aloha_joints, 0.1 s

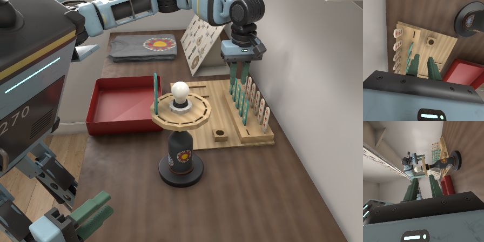R joints 76 77 -71 122 3 30 -26, 434 -174 230, 28 96 -1, 0 -1 -100, 30. L joints 132 53 -100 84 99 -92 -31, 562 369 229, -1 -1 -100, -88 -48 1, 22. Torso joints 399. Base. Camera 698 -452 695, -29 74 -61, 93 36 -1
[2.302, 0.924, -1.754, 1.461, 1.732, -1.607, -0.545, 0.20, 1.330, 1.341, -1.236, 2.138, 0.055, 0.520, -0.450, 0.27, 0.399, 0.000, 0.000, 0.000]

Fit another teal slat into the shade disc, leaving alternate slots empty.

[2.238, 0.910, -1.793, 1.345, 1.702, -1.527, -0.669, 0.20, 1.324, 1.338, -1.237, 2.134, 0.056, 0.523, -0.455, 0.27, 0.400, 0.000, 0.000, 0.000]
